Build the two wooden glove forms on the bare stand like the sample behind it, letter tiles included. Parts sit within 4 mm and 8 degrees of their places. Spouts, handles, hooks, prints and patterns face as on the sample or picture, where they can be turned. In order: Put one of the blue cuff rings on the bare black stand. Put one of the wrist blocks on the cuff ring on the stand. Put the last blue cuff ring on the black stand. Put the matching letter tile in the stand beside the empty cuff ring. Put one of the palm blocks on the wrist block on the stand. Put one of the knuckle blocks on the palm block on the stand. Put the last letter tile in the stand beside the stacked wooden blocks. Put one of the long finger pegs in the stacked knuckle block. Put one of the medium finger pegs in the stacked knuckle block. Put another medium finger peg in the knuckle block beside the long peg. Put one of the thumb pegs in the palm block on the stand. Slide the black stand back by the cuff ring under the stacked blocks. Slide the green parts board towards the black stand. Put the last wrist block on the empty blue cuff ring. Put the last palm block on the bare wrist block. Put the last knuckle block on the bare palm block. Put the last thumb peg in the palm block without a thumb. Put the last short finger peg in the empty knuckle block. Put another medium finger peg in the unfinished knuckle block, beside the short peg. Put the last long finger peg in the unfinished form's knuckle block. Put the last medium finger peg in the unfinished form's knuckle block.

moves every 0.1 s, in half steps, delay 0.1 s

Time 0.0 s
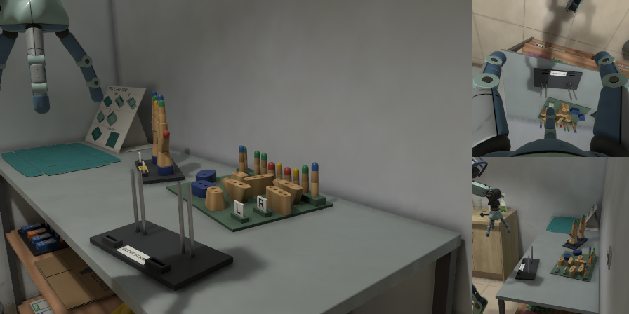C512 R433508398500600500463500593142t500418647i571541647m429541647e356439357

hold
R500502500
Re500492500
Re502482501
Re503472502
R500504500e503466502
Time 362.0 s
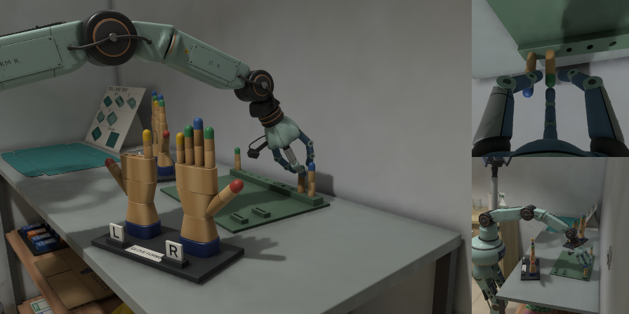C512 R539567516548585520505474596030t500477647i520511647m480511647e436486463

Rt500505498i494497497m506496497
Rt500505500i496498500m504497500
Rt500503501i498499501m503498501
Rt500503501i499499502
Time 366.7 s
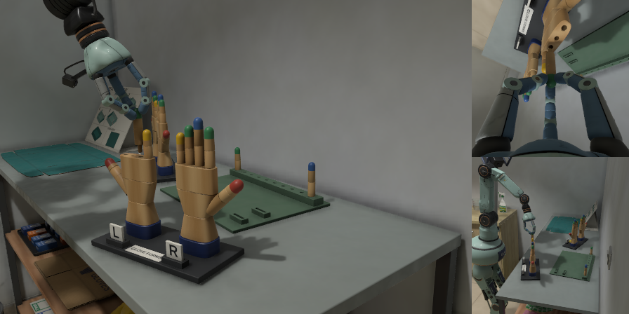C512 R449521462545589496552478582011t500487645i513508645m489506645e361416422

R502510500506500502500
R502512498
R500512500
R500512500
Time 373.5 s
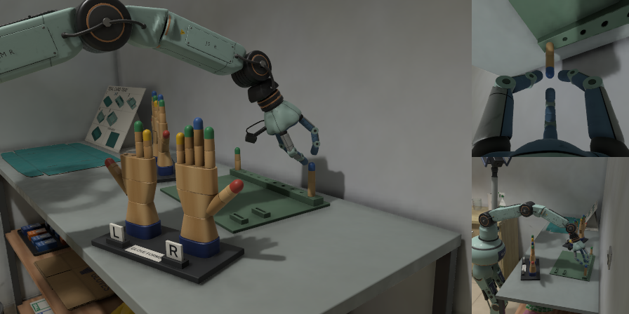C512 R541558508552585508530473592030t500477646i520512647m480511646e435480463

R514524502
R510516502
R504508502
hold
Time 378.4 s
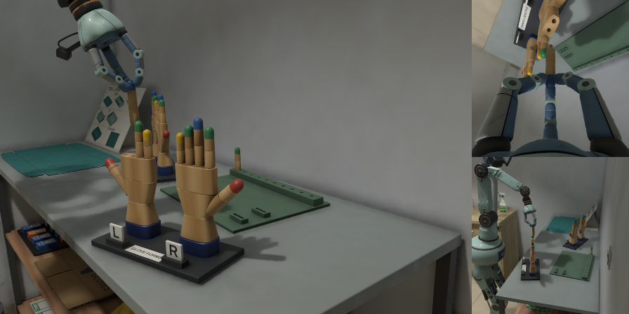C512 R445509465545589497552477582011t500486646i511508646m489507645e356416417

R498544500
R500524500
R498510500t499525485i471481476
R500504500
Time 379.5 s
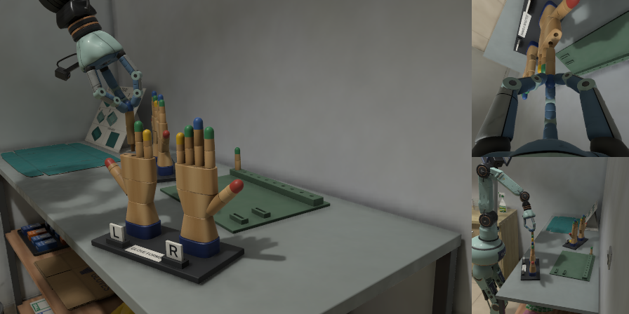C512 R444517465544590496552478582011t500486646i511508645m489507645e359416420

R500510502496500500500t499525484
R502512502
R502512500
R500512500
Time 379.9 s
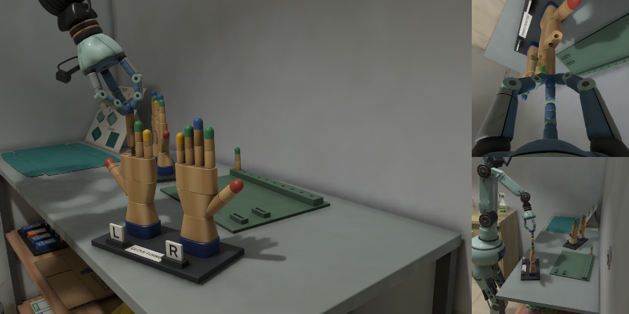C512 R444519465544590495552479583011t500486646i511508645m489507645e360416421

R500512500
R500512500
R500512500
R500510500t499525484i471480475m527484480
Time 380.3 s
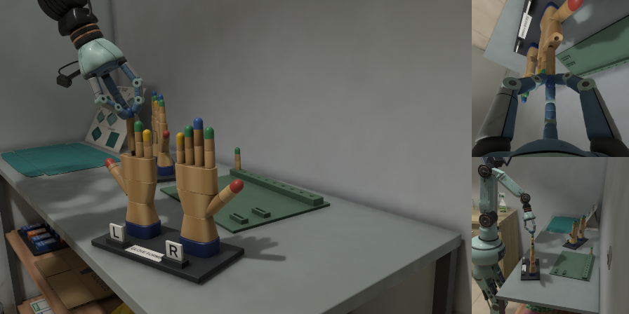C512 R444521465544589495552479583011t500486645i511508645m489507645e361416422

Rt499525484m527484479
Rt499525484i471480474
Rt499525484
Rt499525484
Rt499525484m528483479
Rt498525484i470480474
Rt498525484
Rt498525484
R500512498t498525484
R500518498t498525484
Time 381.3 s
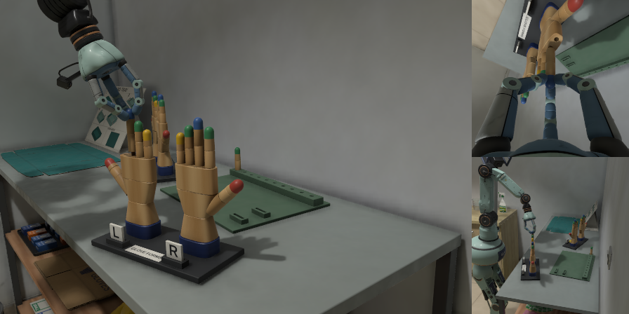C512 R444522465544589495552479583011t500486645i511508645m489507645e362416422

R500520498t498525484i471479474
R500520500t498525484m528484479
R500520500t498525484
R500520498t498525483
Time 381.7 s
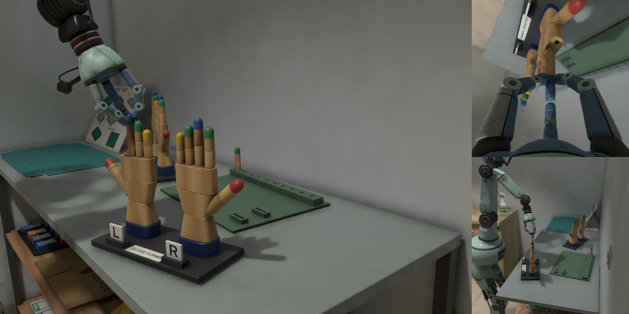C512 R444524465545589495552479583011t500486645i511508645m488507645e363416423

Rt500524485i470481475m530482475
hold
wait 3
R502514500
R502508500
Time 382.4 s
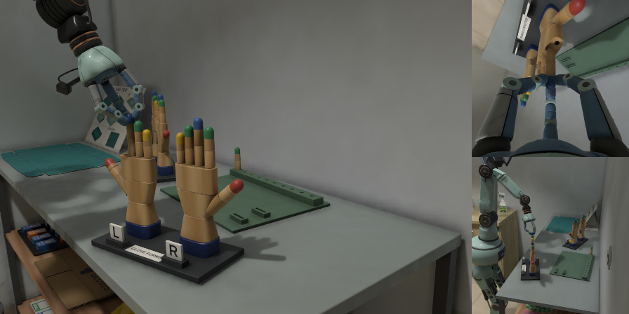C512 R444524465545589495551478583011t500487645i510509645m488508645e363416423

R502504498
R502500498t500519489i477484482m524486483
Rt500507497i491494496m509495496
Rt500499500i500501500m499501500
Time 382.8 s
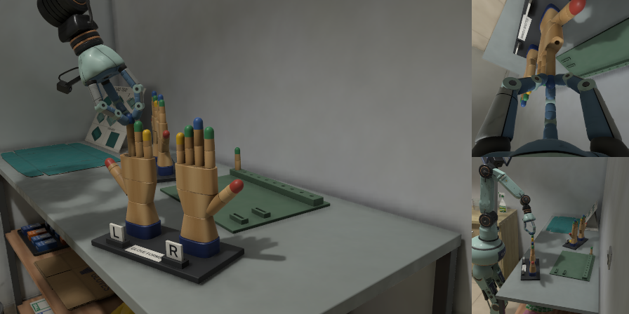C512 R444524465544590495552479583012t500486645i511509645m488507645e363416423

Rt500497500i502502500m497502500
Rt500497499i502502499
hold
Ri501501500m499501500
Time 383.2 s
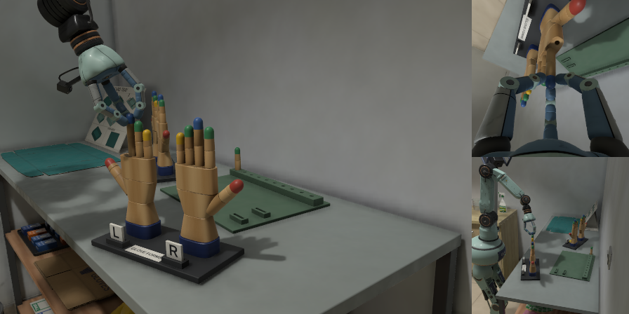C512 R444524465544590495552479583018t500483645i513511645m485509645e363416423

R500500500
R500496500i502500500m499501500
R496484500t500498501i504500501m498501501
R494470502t500497502m497501501
R496456510502502502500t500497502i503500501
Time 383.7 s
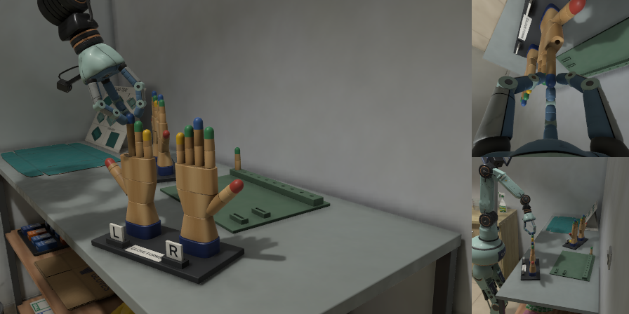C512 R444523465544590495552479583021t500482645i515511645m484510645e362416422

R502454522506504502500t500496501i504501501m496501501
R521478548514508502500
R537510573522512504500t500497500
R546530589524514506500
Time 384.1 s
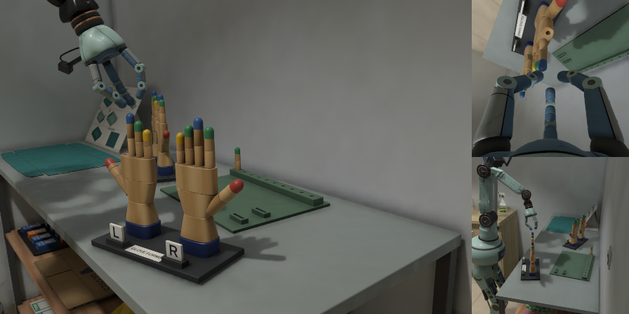C512 R445515471543590498555475580028t500478646i519512646m481511646e361416421

R546536591526514506500i501500500
R544540589526514506500
R544540587526514506500
R546540589526514506500
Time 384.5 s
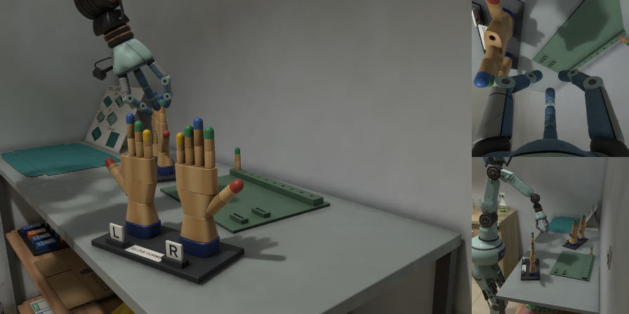C512 R455522491539591510565465568031t500476646i520512647m480511647e375419434

R546542591526514506500
R544540589526514508500
R544540587526514508500
R546542589526514508500
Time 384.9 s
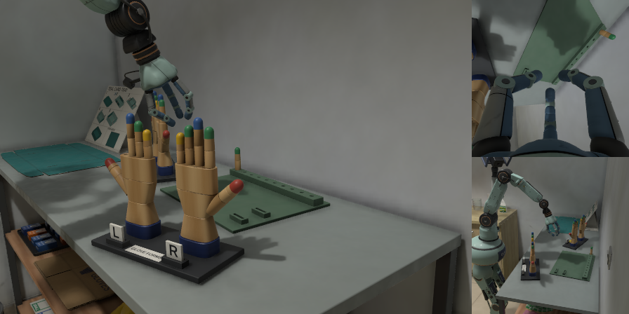C512 R464531510536590523574457552031t500476646i520512647m480511647e388426446

R546540589526514510500
R544540589526514510500
R544542589526514510500
R544542589526514512500
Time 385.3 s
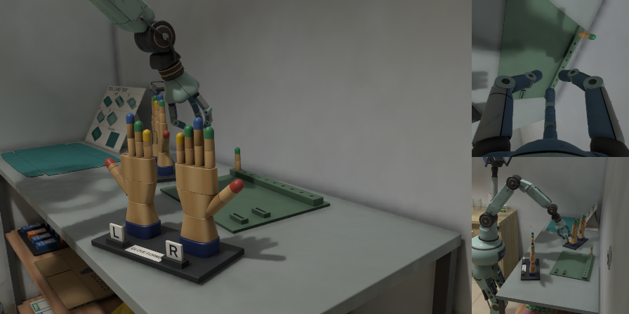C512 R474539530533587535582455535031t500476646i520512647m480511647e400436458

R546542591526514512500
R546540591524512512500
R544540589524512514500
R544540587524512514500
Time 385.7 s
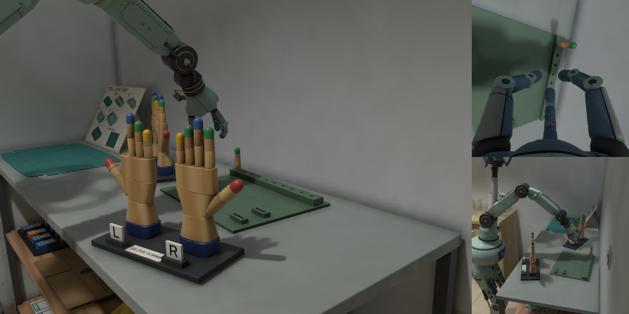C512 R484548550529583547589458519031t500476646i520512647m480511647e411452469

R543540585524512512500
R535534573520510510500
R527528558516508508500
R517522536510504504500
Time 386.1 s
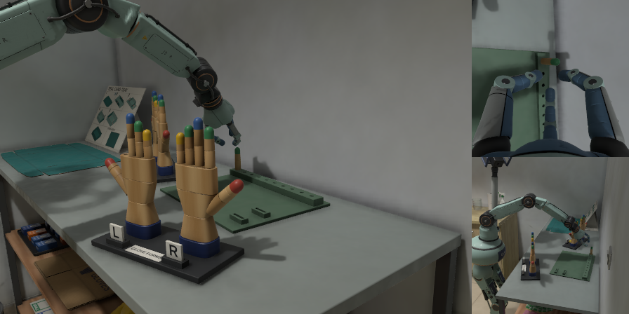C512 R492556568526578558594465505031t500476646i520512647m480511647e419471477

R510516518
R504508506
hold
R500500500
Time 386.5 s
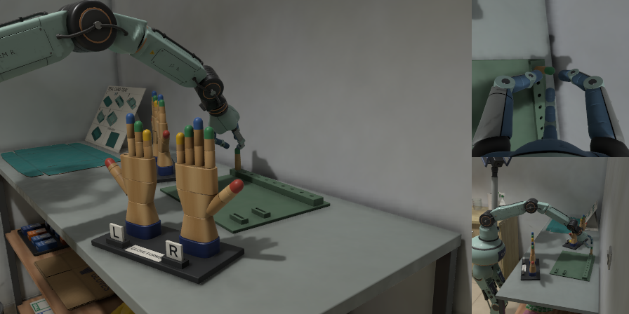C512 R495560573526576560594467502031t500476646i520512647m480511647e421478480

hold
hold
hold
R504510508
R506520516
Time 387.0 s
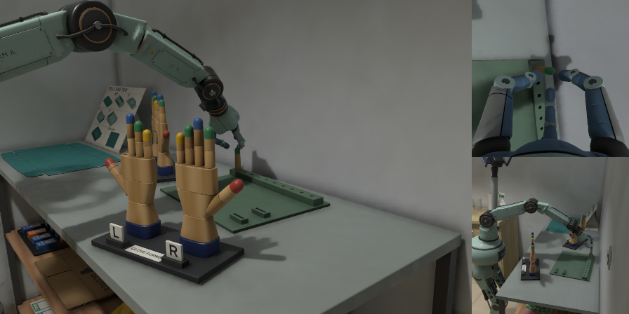C512 R495560574526575560594467501031t500476646i520512647m480511647e421478480

R508528522
R510526524500498498500
R506522518
R504514510
